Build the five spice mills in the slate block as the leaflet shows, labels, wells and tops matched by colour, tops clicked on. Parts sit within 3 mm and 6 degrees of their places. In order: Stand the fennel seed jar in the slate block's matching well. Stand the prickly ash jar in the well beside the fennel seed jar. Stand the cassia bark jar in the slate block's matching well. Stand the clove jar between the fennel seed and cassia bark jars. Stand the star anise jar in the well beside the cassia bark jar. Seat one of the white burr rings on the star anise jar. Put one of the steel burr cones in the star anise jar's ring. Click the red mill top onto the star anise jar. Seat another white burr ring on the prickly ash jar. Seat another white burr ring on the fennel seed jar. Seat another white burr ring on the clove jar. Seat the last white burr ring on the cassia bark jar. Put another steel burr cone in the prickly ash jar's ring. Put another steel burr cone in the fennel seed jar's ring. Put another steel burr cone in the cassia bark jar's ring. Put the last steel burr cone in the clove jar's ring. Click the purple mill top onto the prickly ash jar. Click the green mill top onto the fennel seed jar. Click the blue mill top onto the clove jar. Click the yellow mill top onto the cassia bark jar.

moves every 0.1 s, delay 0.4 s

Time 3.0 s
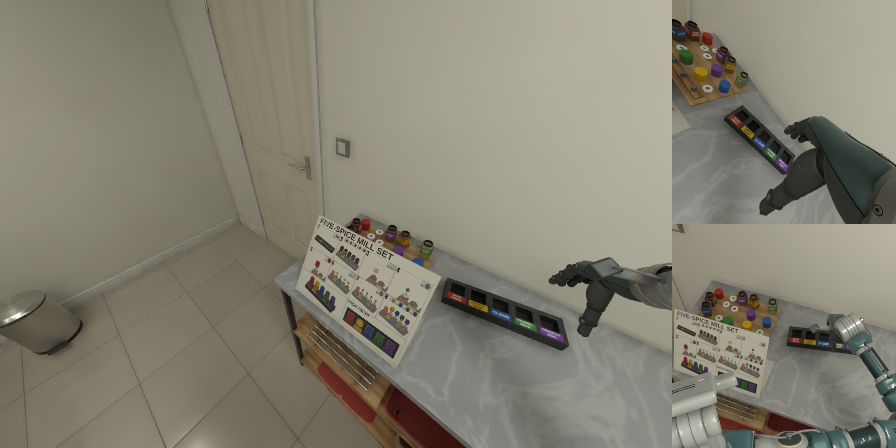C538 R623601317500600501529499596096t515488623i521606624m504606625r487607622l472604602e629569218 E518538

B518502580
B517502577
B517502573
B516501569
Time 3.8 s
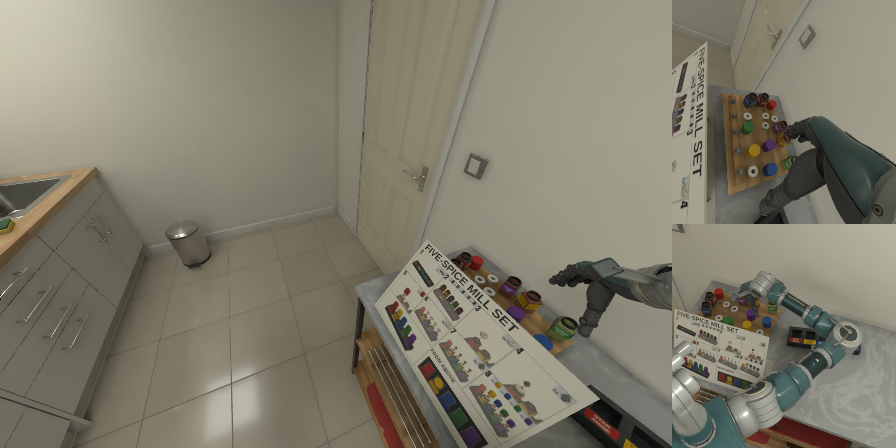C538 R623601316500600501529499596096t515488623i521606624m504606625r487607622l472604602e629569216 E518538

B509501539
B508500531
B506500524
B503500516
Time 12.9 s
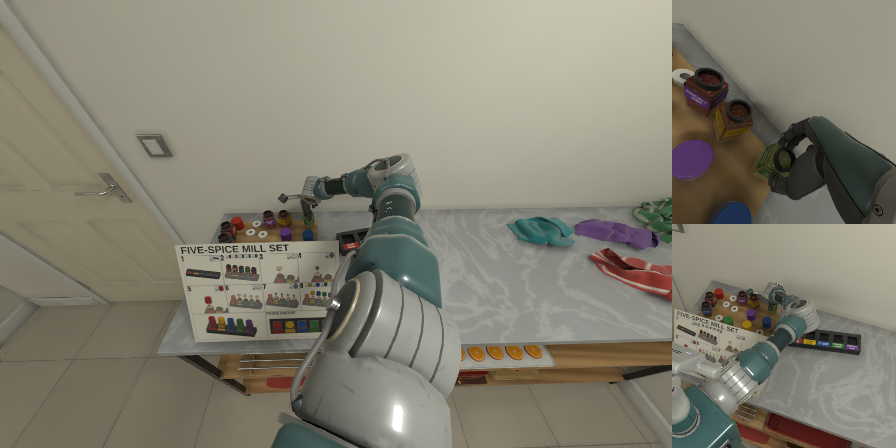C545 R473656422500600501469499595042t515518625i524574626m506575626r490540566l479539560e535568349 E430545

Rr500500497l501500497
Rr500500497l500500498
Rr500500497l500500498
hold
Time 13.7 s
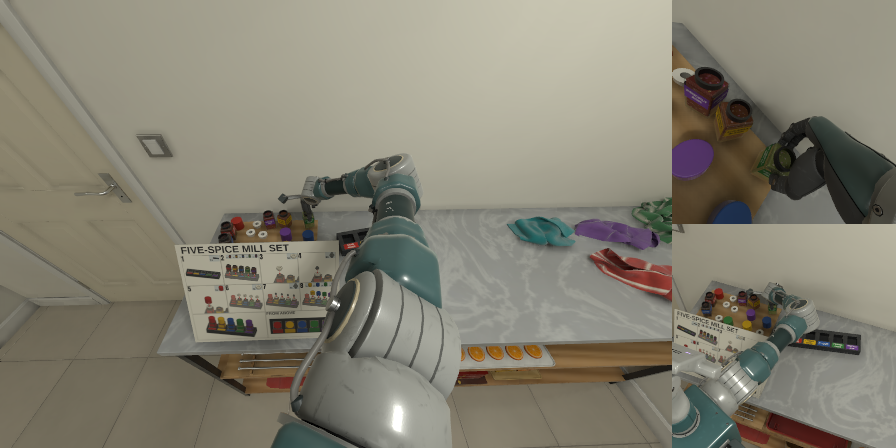C545 R473656422500600501469499595039t515519624i524573625m507573625r491540559l479540553e535568349 E430545

R524475495499501500500
R539481493498501501500
R549488492498501502500i498488498r500501499l500501499
R553492491498501502500e515467493
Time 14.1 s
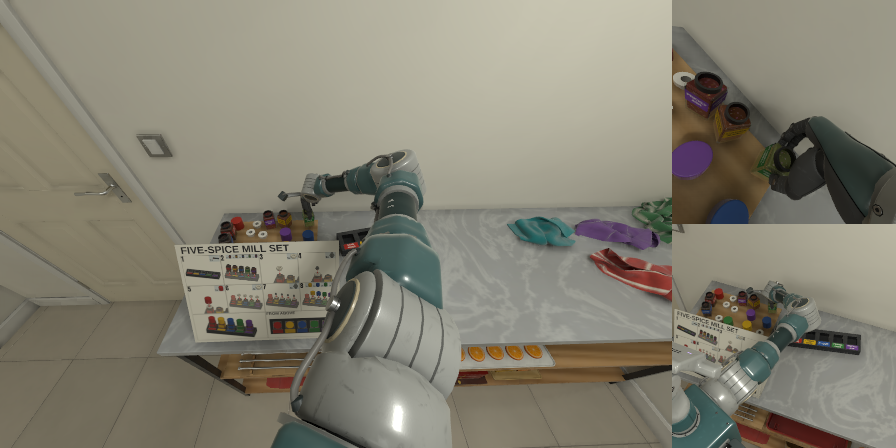C545 R474651421500600501469499595039t515519624i524573625m507573625r490541557l479541552e538563348 E430545

R553494490497501501500
R552494490497501501500
R552496490497501501500
R550496490497501501500
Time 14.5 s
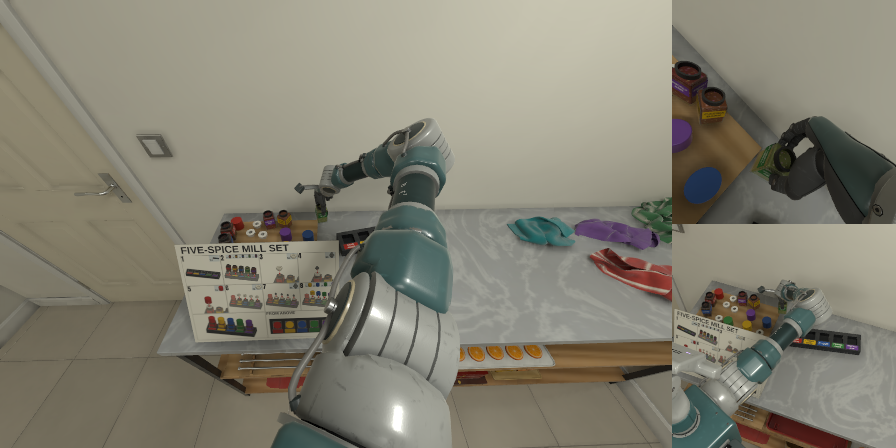C545 R496645419497600498471501596039t515519624i523573625m507573625r490542556l478542551e545546346 E430545

R545497491498501501500
R540497491498501501500
R541498491498500501500
R545498491498500501500
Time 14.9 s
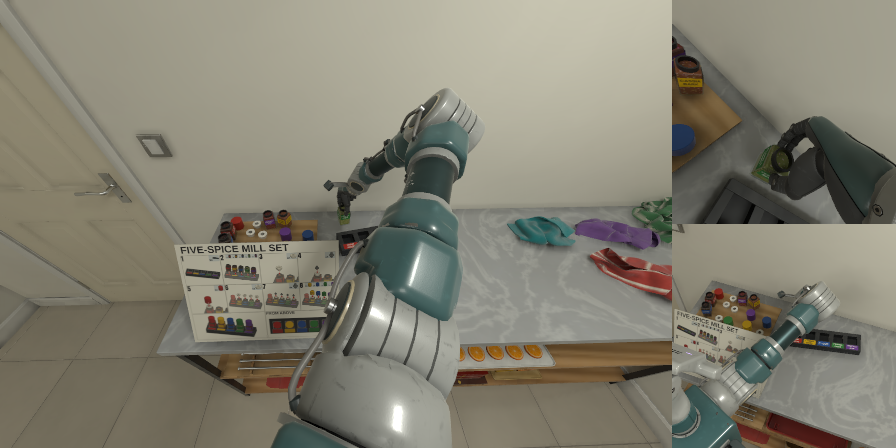C545 R518643417496600494472504596039t515519624i523573625m507573625r490542556l478542551e550536342 E430545

R548500491497501502500
R550500491
R549500492497500501500
R545500493497501501500
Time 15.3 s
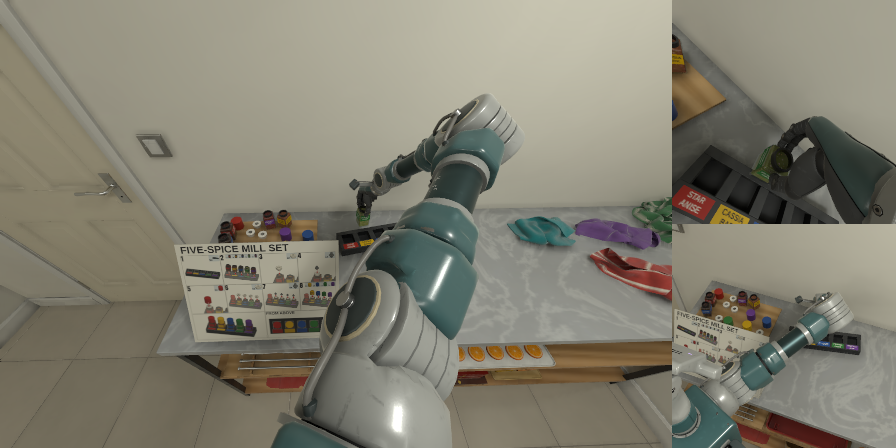C545 R535643415494600492473506596039t515519624i523573625m507573625r490542556l478542551e564540335 E430545

R536502494498501501500
R525506495
R513507497
R504503498500500500500
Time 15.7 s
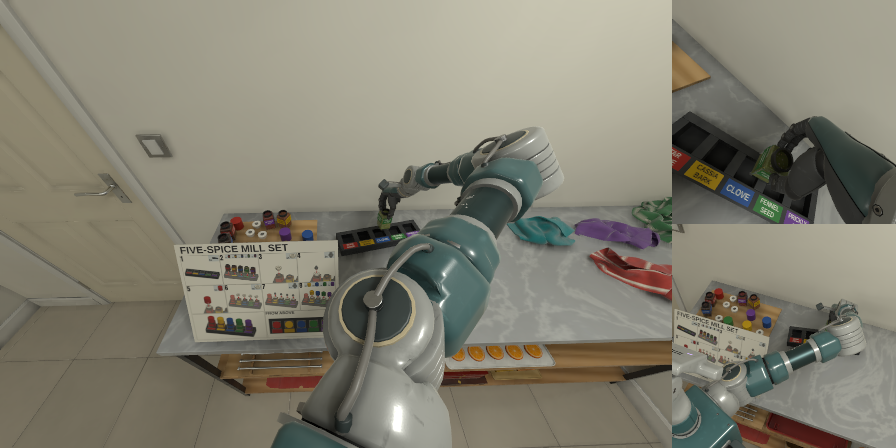C545 R558644411492599487475510596039t515519624i523573625m507573625r490542556l478542551e576548326 E430545

hold
hold
hold
hold
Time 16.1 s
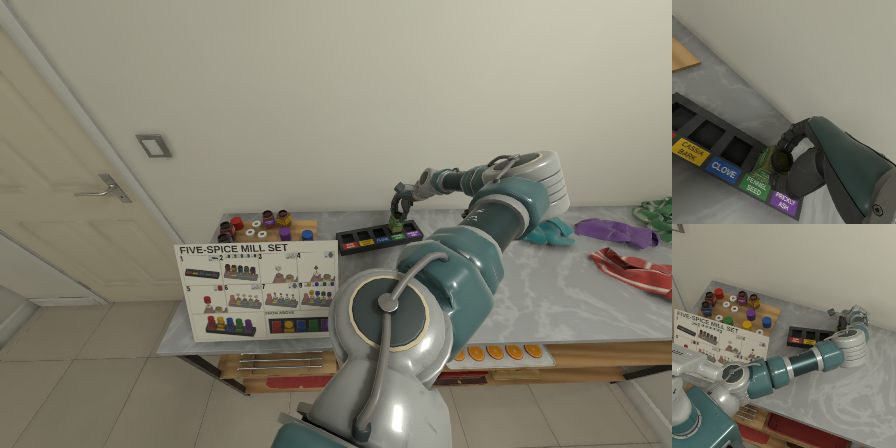C545 R564647411491599487475510596039t515519624i523573625m507573625r490542556l478542551e579553323 E430545

R498499500
R497498500
R496498500
hold
hold
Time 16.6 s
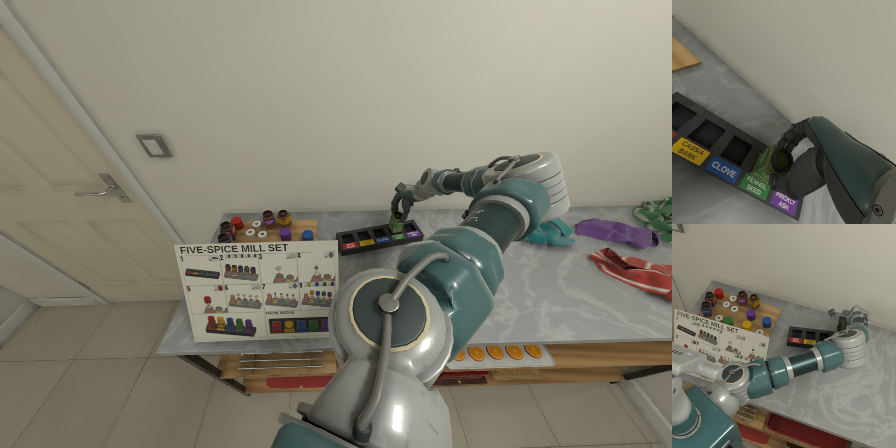C545 R563647411491599487475510596039t515519624i523573625m507573625r490542556l478542551e579553324 E430545

hold
R501498499500502500500
R502498500500503500500
R501500500500502500500
R499503500
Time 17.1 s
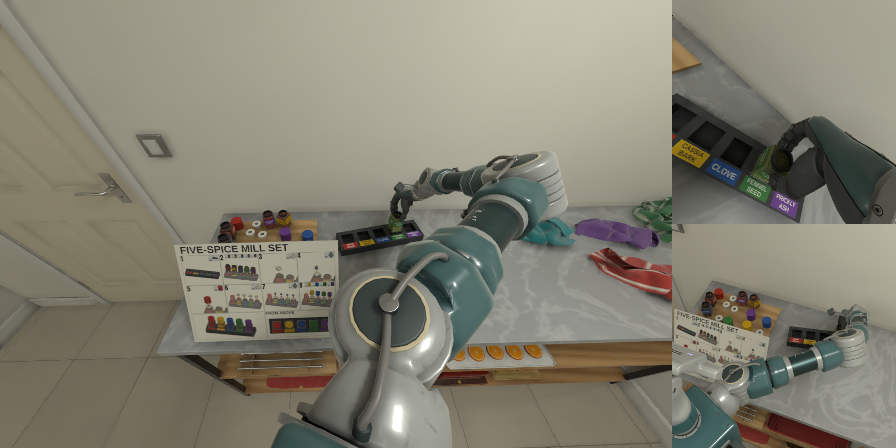C545 R563647411491599487475510596039t515519624i523573625m507573625r490542556l478542551e579553324 E430545

R499503501i500489498r500501500
R500501502
R501499503
R501499503
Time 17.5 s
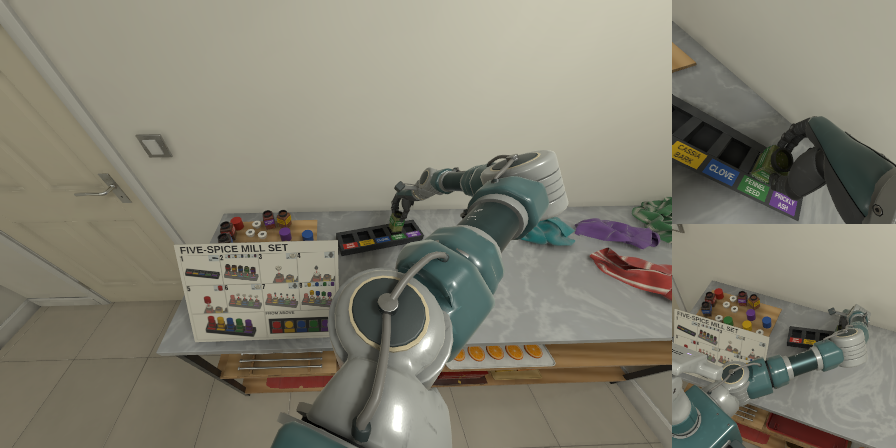C545 R564647412491599487478510597039t515519624i523573625m507573625r490542556l478542551e579554324 E430545

R500501501501500500500
R499503498502500499500
R498504496504500497500
R496505495506500496500
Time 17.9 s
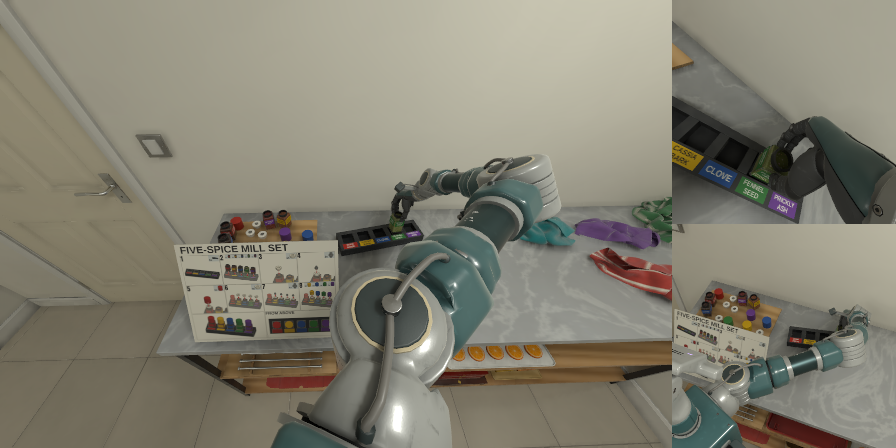C545 R565648413491599487478511597039t515519624i524573625m507573625r490543556l478542551e578556325 E430545

R494507493507501496500
R494508492507500496500
R495507493505500497500
R496505494504500498500
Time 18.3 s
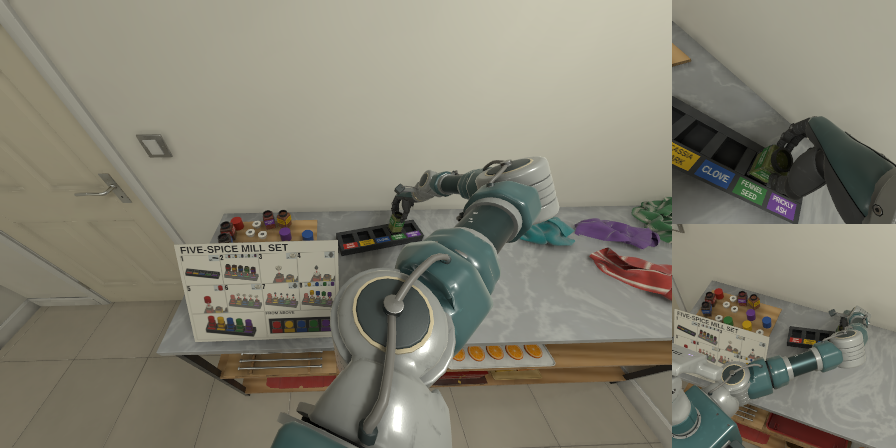C544 R565650413493599491478507597039t515519624i524573625m507573625r490543556l478542551e578555325 E430545

R497504496
R498502498
R498501499
hold
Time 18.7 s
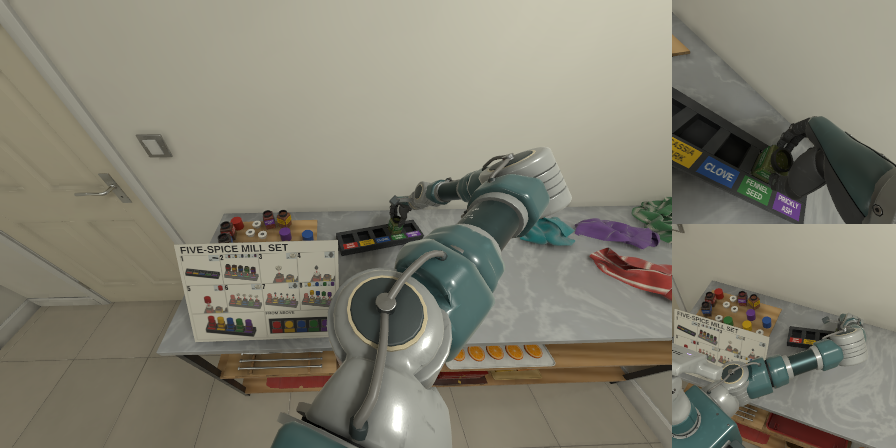C545 R563654410498600500478499598039t515519624i524573626m507573625r490543556l478542551e578551324 E430545

hold
R498500499t501517497i499492499m499492498
Rt500506499i500497499m500497499
R498499499t500499500i500501500m500501500
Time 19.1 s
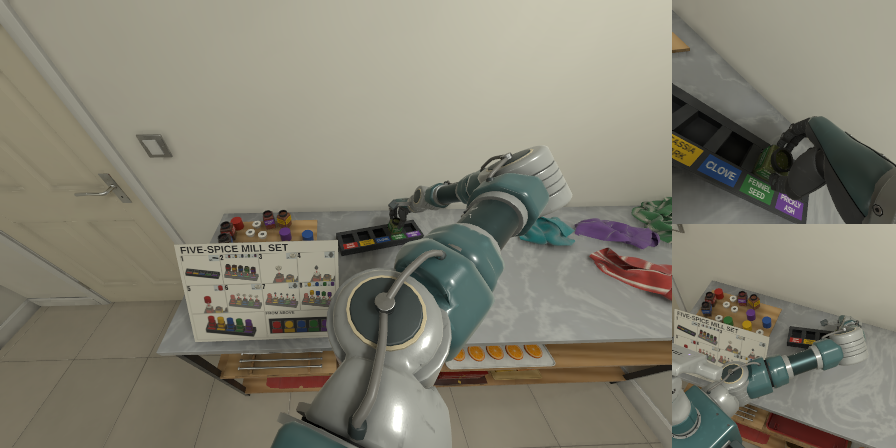C544 R563654411498600501478499598038t515519624i524573625m507573625r490543556l478542551e578552325 E430545

Rt500499500i500502500
Rt500499500i500502500m500502500
R498496498t500499500i500503500m500503500
R497487498t500495500i500506500m500506500r500499501l500499501
R495478499t500494500i500507500m500507500r500500503l501497503
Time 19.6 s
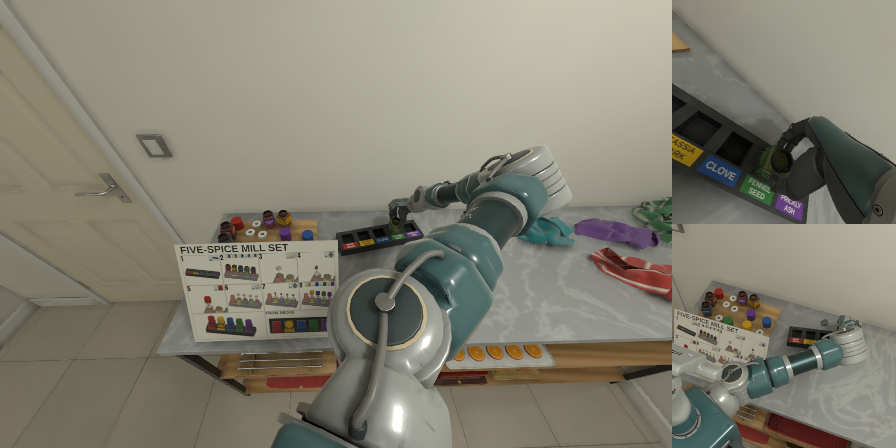C544 R563654410498600501478499598042t515517624i524574625m507574625r490543556l478542551e578552325 E430545

R487476501500498500500t500496500r500499504l500499504
R476479503499494500500t500499500i499502500r500497505l500499503
R463486506499490500500r500497504l501499505e490497510
R453492508499487500500r500498504l501499504
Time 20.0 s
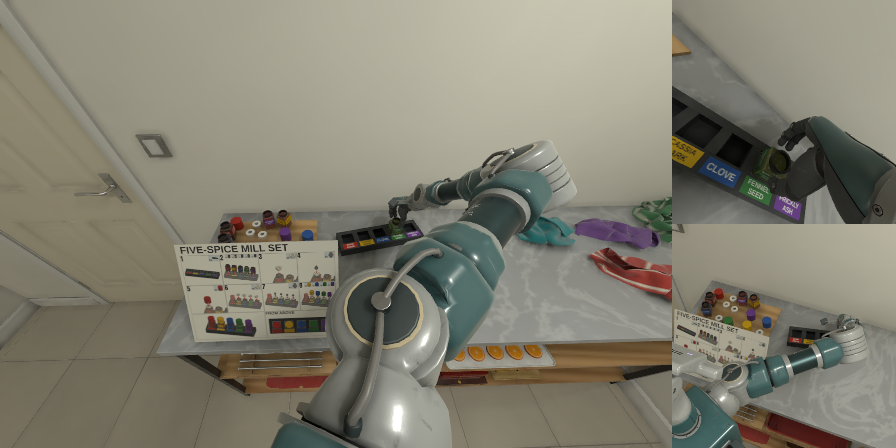C545 R562648410498600501478499597054t515511624i524581625m507581625r490543558l478540553e578547324 E430545

R447495509499486501500r500500502l501500504
R446495509499486501500r500500502l500500502
R446494508500486501500
R446495507500485501500r500501501
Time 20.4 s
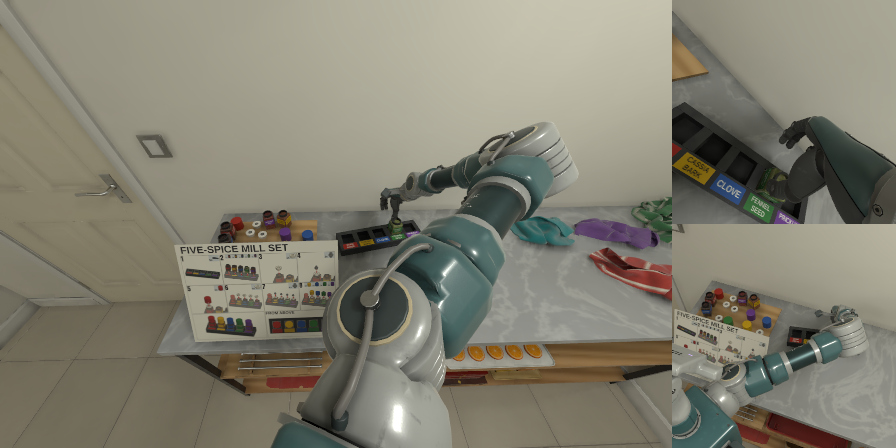C544 R545644413498600499463500593056t515511624i524582625m507582625r490539564l479539558e574544328 E430545

R446495507499485501500r500501501
R445495507499486501500
R445496506499486501500
R445498504499487500500
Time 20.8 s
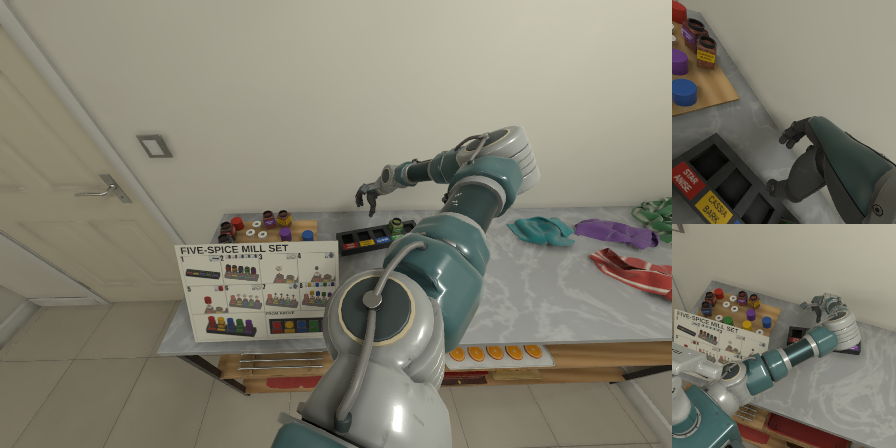C545 R526642416497600498446501584056t515511624i523582625m507582625r490540565l479539559e568549334 E430545

R446498503500494500500
R446498502501501500500
R447499501502507499500
R446500499502511499500
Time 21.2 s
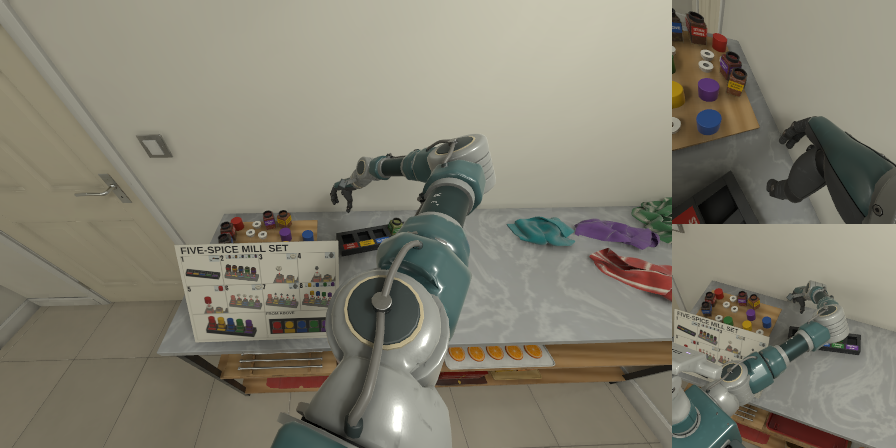C545 R499641419497600495429502570056t515511624i523582625m507582625r490540566l479539559e557554341 E430545

R446501499502513499500
R446501498502513499500
R446501498502513499500
R447501497502513499500
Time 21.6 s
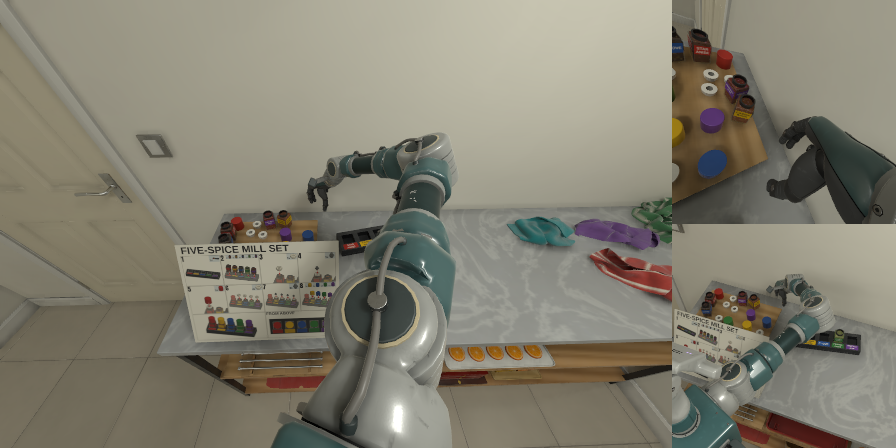C545 R479641420498600497435501576056t515511624i523582625m507582625r490540566l479539559e545556347 E430545

R447501497502512499500
R449502497502512499500
R456502497502512499500
R465502497502511500500e460508498
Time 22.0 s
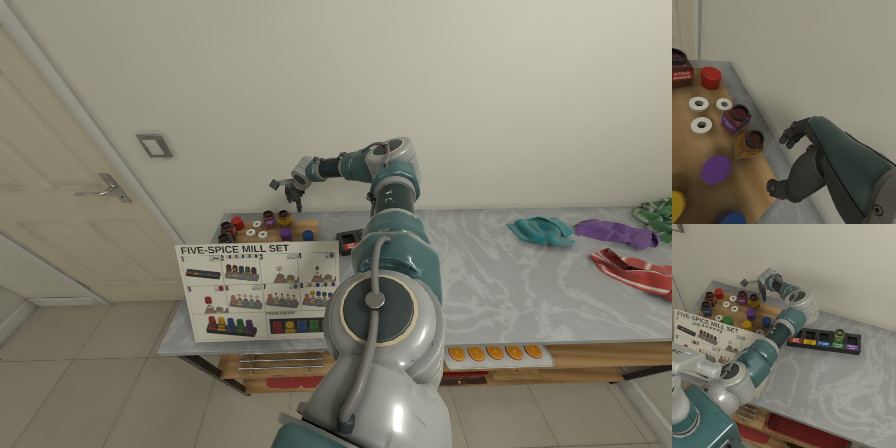C545 R453642420499600499452501588056t515511624i523582625m507582625r490540566l479539559e529561351 E430545

R476505497502506500500e467506498
R484507498
R492505498
hold
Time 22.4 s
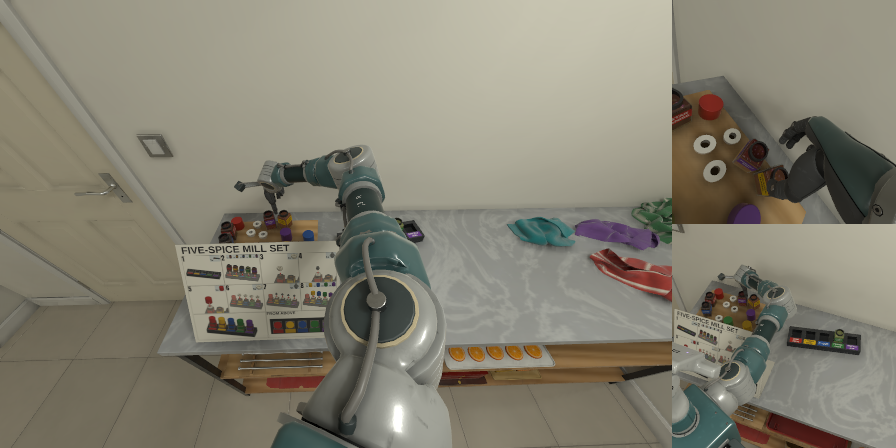C545 R436643419499600501467499594056t515511624i523582625m507582625r490540566l479539559e511565351 E430545

hold
hold
hold
hold
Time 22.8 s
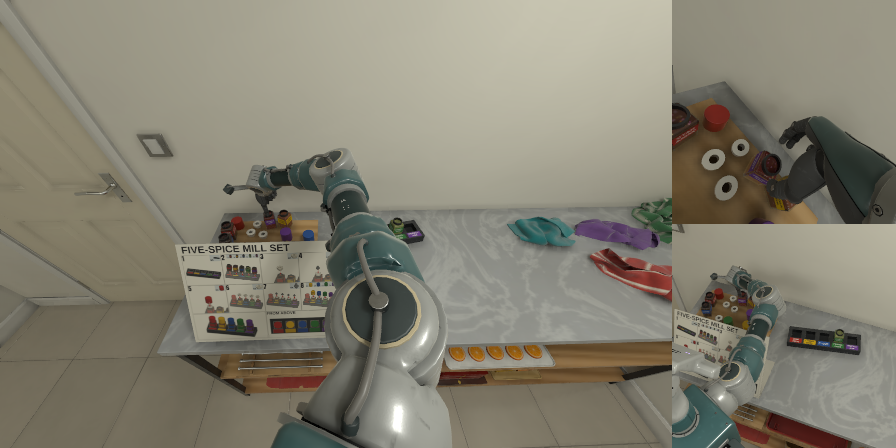C545 R432645419500600501467499594056t515511624i523582625m507582625r490540566l479539559e505566350 E430545

R502499497
R503499497
hold
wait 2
R501510497500501500500
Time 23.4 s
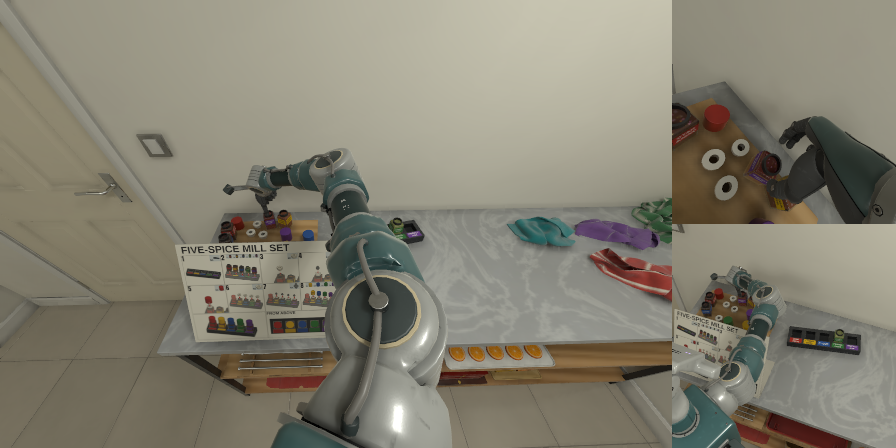C545 R433645419500600501467499594056t515511624i523582625m507582625r490540566l479539559e505566350 E430545

R501520497
R501524497499501500500
R501521498
R501512498
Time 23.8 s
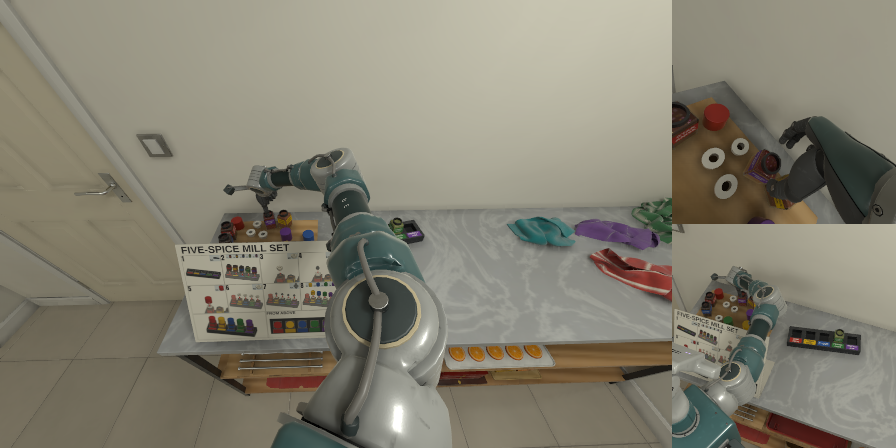C545 R433647419500600501468499595056t515511624i523582625m507582625r490540566l479539559e505567350 E430545

hold
hold
hold
R500499498t500503500i500497500m499497500
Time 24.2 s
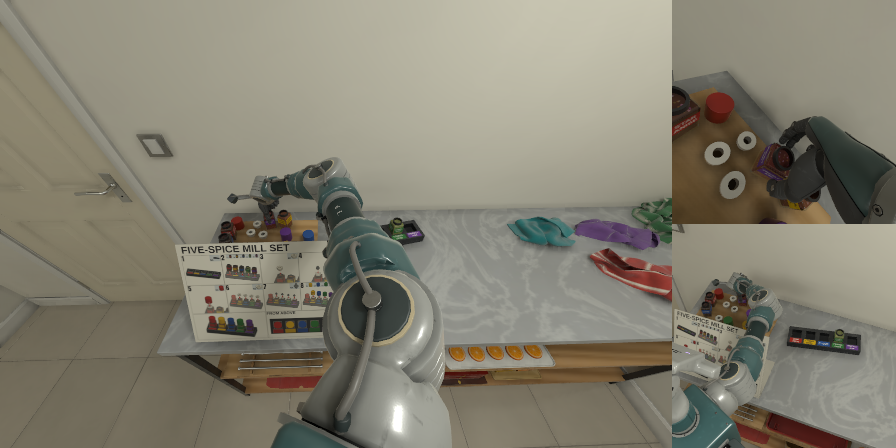C545 R433656419500600500468500595056t515511624i523582625m507582625r490540566l479539559e501571348 E430545

R500500498t500505500i500495500m499495500
Rt500505500i500495500m500495500
Rt500504500i500495500m500495500
Rt500504500i500495500m500495500
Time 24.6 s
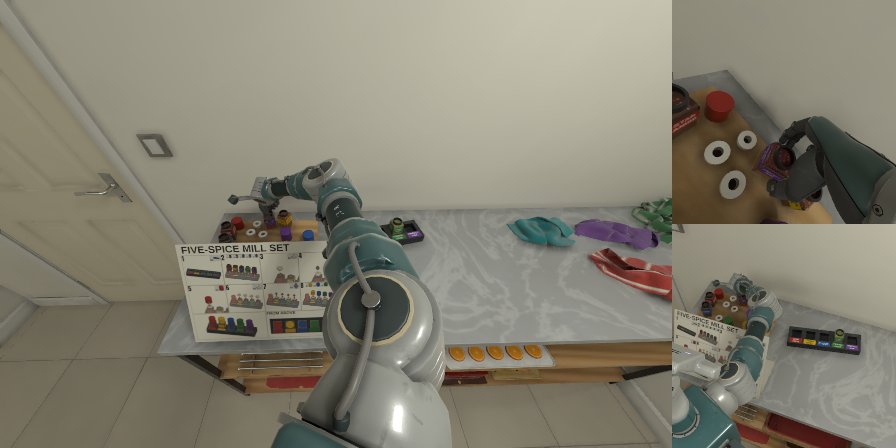C545 R433656419500600500468500595053t515513625i523580625m506581625r490540566l479539559e501571349 E430545

Rt500504500i500495500m500495500
Rt500504500i500501500m501500500
Rt500506499i500497499m500498499
R501498498t501513497i499493498m500494498r500500497l500501498
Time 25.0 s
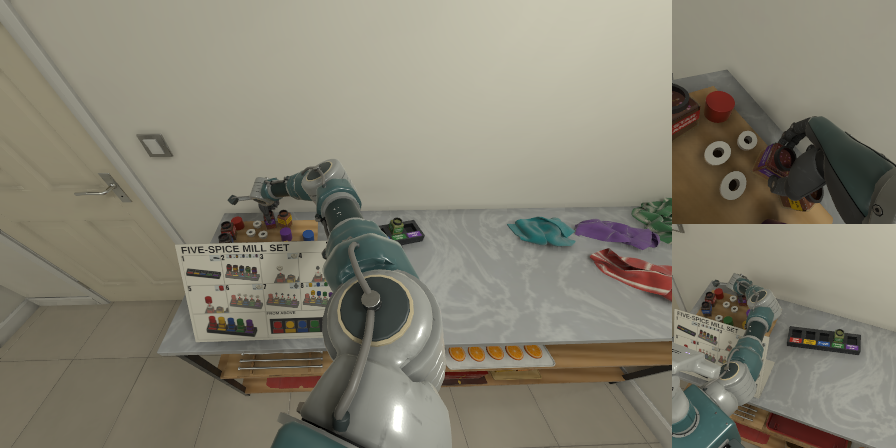C545 R433656419500600500468500595042t515517625i524574626m506575625r490540566l479539559e501571348 E430545

R501497498t502520495i499488498m499489497l501500497
Rt502520495r500500497l501500497
R501496498t502521495i499488498m499489497r500500497l501501498
R501495498r500500497l500500498
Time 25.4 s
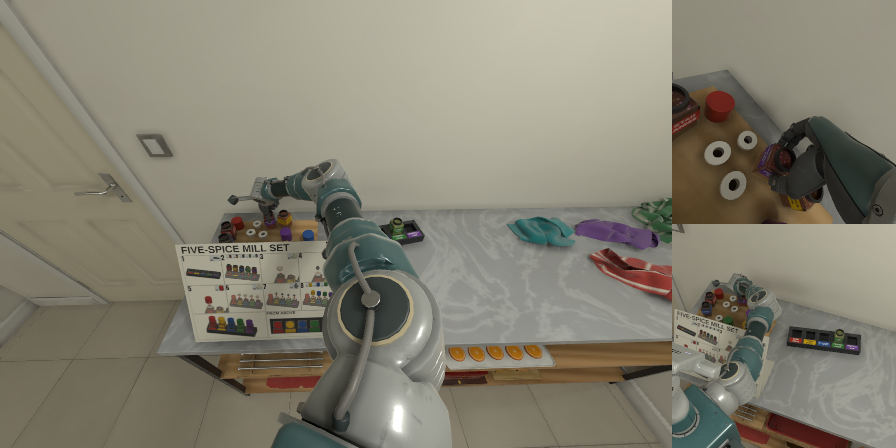C545 R433656419500600500468500595040t515519624i524574625m507575625r490540565l479539559e501571348 E430545

R501493498t501521495m500489497r500500497l500500498
R501485497r500500497l500500498
R501475497
R501467498r500501498l500501498
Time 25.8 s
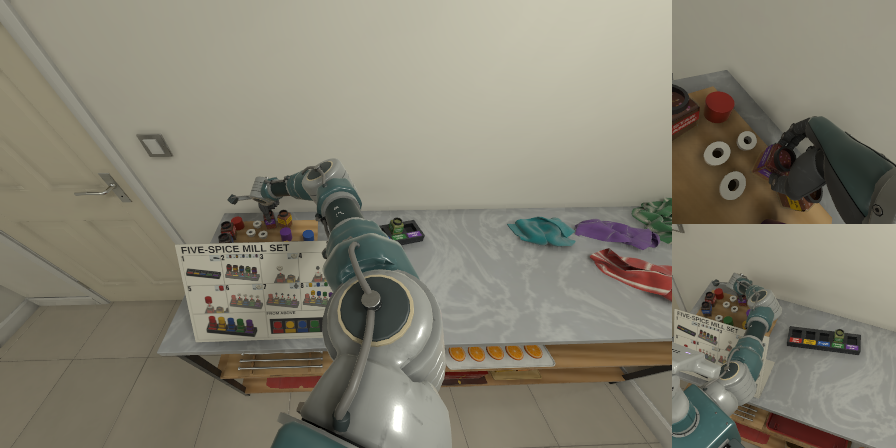C545 R433655419500600500468500595039t515520624i523573625m506573625r490540561l479540555e501571349 E430545

R501465498
R502464498
R506466498r499501499l500501499e512487502
R520471497500497500500e524485503
